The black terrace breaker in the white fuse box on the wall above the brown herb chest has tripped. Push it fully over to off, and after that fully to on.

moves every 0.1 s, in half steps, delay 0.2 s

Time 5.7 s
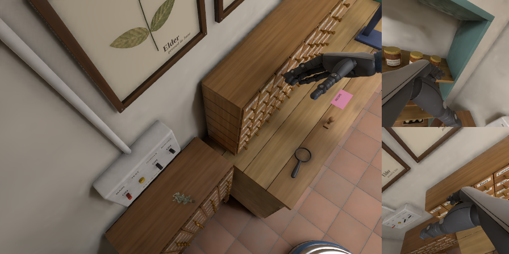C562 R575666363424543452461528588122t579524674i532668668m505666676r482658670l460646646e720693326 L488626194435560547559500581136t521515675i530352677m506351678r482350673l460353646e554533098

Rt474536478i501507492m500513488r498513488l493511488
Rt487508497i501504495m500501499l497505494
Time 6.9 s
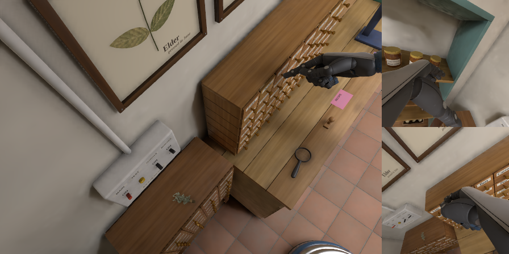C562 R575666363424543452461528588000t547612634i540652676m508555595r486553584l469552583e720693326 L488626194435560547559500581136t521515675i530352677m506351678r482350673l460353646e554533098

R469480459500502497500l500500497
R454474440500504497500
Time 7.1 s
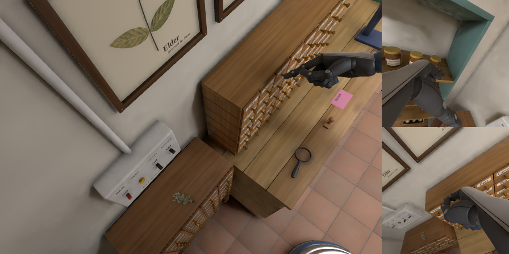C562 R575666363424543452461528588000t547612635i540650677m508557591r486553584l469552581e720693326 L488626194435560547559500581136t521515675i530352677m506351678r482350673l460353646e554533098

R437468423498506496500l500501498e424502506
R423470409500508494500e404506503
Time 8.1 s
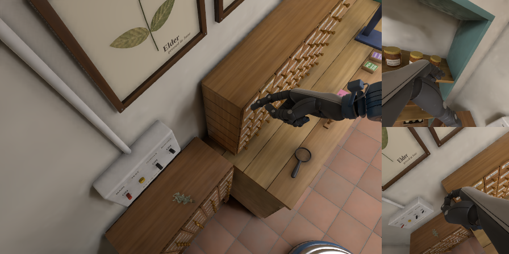C562 R536659325421548462476533591000t547611634i541656673m508557591r486553583l468553577e677695323 L488627194435560547559500581136t521515675i530352677m506351678r482350673l460353646e554533098

R400538423501518498500e424462494
R402542430502518501500e434430520
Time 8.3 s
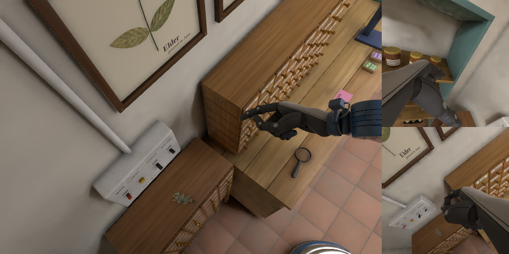C562 R526661317420549466482534592000t547611634i541656673m508557591r486553583l468553577e666695319 L488626194435560547559500581136t521515675i530352677m506351678r482350673l460353646e554533098

R404548434503518503500e434416525
R405556439503516503500e429414516
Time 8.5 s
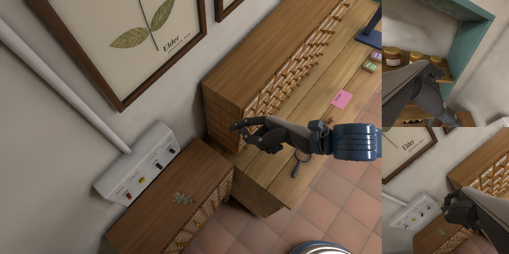C562 R515665309418550471488534593000t547611634i541656673m508557591r486553583l468553577e658692317 L488627193435560547559500581136t521515675i530352677m506351678r482350673l460353646e554533098

R406556441503514505500e422416502
R407558445505512507500e418404499
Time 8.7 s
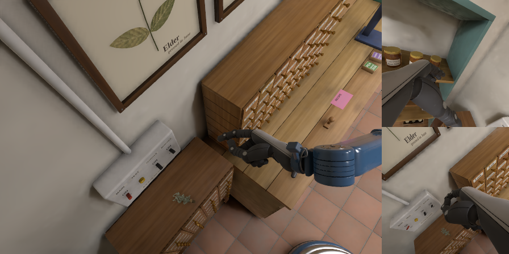C562 R504670302416550477493533594000t547611634i541656673m508557591r486553583l468553577e651684320 L488627193435560547559500581136t521515675i530352677m506351678r482350673l460353646e554533098

R410560448505512510500e413388495 L504498498
R412560452507510511500e406378481
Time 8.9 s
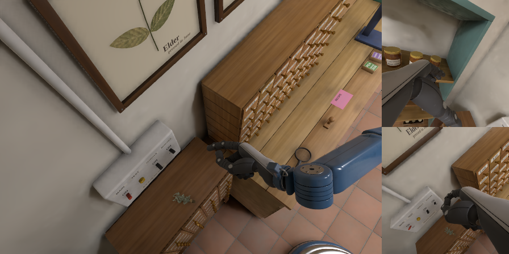C562 R493675296414548482497531595000t547611634i541656673m508557591r486553583l468553577e643676320 L488627194435560547559500581136t521515675i530352677m506351678r482350673l460353646e554533098

R418560457507508511500e403384463
R426558464508508512500e405396446
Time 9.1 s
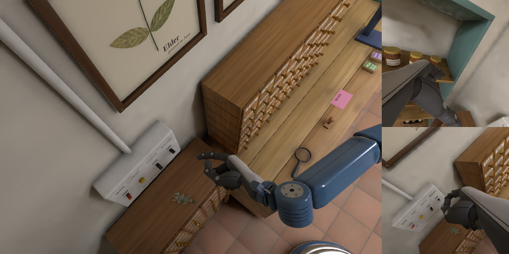C562 R486680292413546485499530595000t547611634i541656673m508557591r486553583l468553577e635666320 L488627194435560547559500581136t521515675i530352677m506351678r482350673l460353646e554533098

R436552470508506512500e412416434
R447540476507504511500e425436431
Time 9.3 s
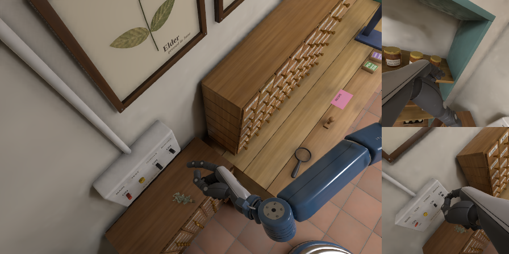C562 R476686286410542489501527596000t547611634i541656673m508557591r486553583l468553577e625654317 L488627193435560547558500581136t521515675i530352677m506351678r482350673l460353646e554533098

R462530483505502507500e444456440
R476520491503502503500e459472452
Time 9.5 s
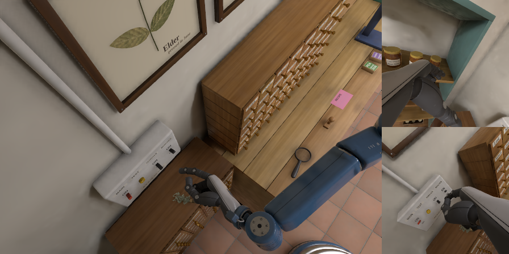C562 R466693282407537493502524597000t547611634i541656673m508557591r486553583l468553577e617646311 L488627193435560547559500581136t521515675i530352677m506351678r482350673l460353646e554533098

R490512497502502501500e472484466
R497504500
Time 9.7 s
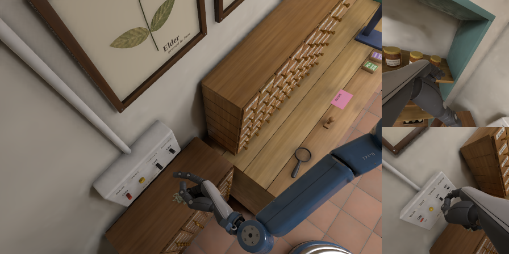C562 R462696280406533494502522597000t547611634i541656673m508557591r486553583l468553577e611641305 L488627193435560547559500581136t521515675i530352677m506351678r482350673l460353646e554533098

L506496502
hold
